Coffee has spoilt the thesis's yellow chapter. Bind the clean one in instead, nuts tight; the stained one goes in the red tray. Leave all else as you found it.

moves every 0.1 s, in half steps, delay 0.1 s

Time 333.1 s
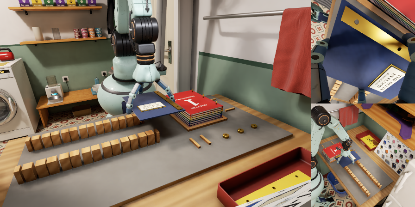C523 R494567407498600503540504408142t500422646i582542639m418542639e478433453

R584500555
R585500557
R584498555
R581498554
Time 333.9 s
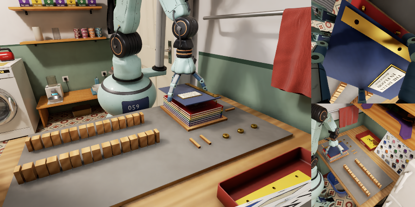C523 R528567429498600503541503409142t500423646i582542639m418542639e488434457

R510522505
R503516501
Rt500517503i454485511m547485511
hold
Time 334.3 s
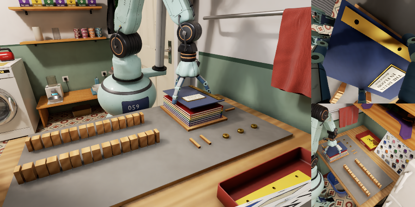C523 R532571431498600503541504409142t500423646i582542639m418542639e492436455

hold
R498502501
R498506501
R500508500
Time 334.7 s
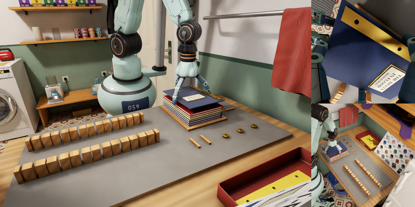C523 R531571431499600503541504409142t500423646i582542639m418542639e492436455

R500508500
R500508500
R500508500
R500508500
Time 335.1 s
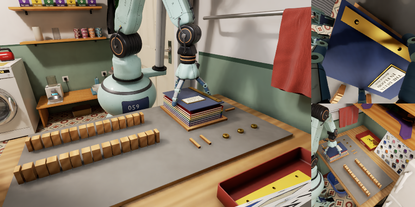C523 R531573431499600503541504409142t500423646i582542639m418542639e494437454

R500508500
R500506500t499516503i454486510
R500506500
hold
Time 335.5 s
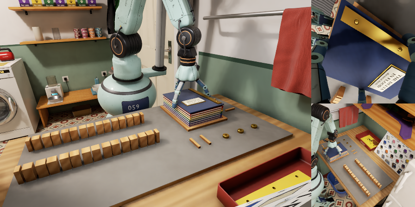C523 R531575431499600504541504409142t500423646i582542639m418542639e495438453

R500498500
hold
Rm548486511
hold
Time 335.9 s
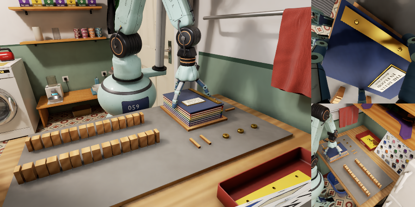C523 R531575431499600504541504409142t500423646i582542639m418542639e495438453

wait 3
R499500498
hold
R502500499
Rt499515504i454487511
R501500502
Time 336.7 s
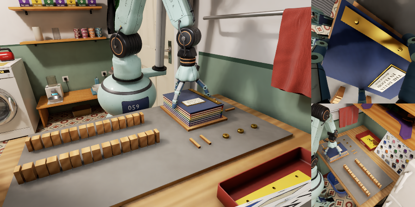C523 R531575431499600504541504409142t500423646i582542639m418542639e495438453

R499500503
hold
R498500501
R497502499
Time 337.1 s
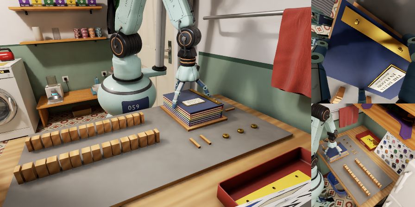C523 R531576432499600503541504409142t500423646i582542639m418542639e495438453

hold
R499500498
hold
R500500500
Rt499514503i454488511
hold
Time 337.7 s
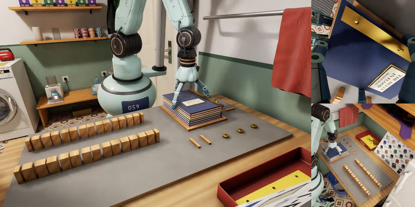C523 R531576431499600504541504409142t500423646i582543639m418542639e495438452

hold
R500500500500500500500t499509502i471488510m531487510
Rt500502501i493498504m507498504
Rt500499499i501501499m499501499
Rt500497498i503502498m497503498
Rt500490495i505505497m495505497
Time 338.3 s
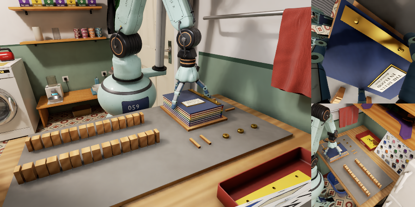C523 R531576431499600504541504409142t500421645i585544637m415543637e496438452

Rt500474484i511510492m489511492
Ri511511491m489512490
Rt500485490i505507495m494507494
Ri498501501m502500501
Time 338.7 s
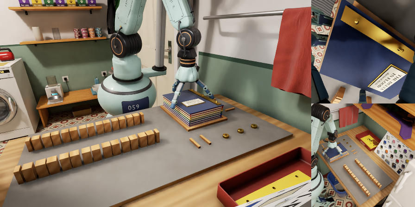C523 R531576431499600504541504409142t500397631i596554629m404554629e495438452

hold
R500494500
R500478500m501500501
R503458501i499500500
R503438503
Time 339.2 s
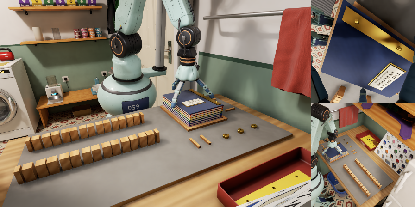C523 R531574431499600504541504409142t500395630i593553631m407553631e494437453

R505430507
R508442510503500501500
R509460512
R507482506
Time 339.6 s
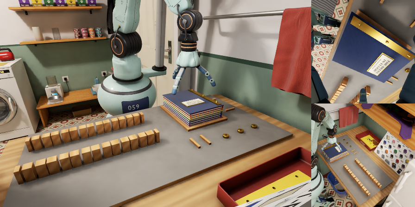C523 R532561433499600504541504409142t500395630i592553631m407554631e485432461

hold
hold
hold
Rt500501501i499499501m502499501
Rt500508507i493496506m508495506
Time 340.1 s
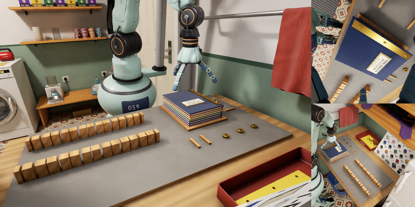C523 R533558433498600504541505409142t500395630i592553631m407554631e484432462

Rt500516513i485491512m515491512
Rt500521515i481489514m518489513
Ri484491510m515491510
Rt500509505
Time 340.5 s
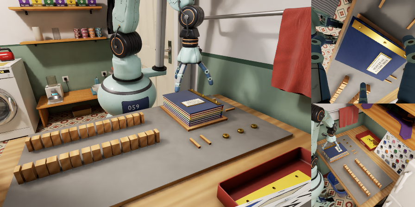C523 R533558433498600504541505409142t500412644i577545643m422545643e484432462

hold
Ri499499501
Rt500502500i497498501m503498501
R504502488t500512500i488493501m511494501
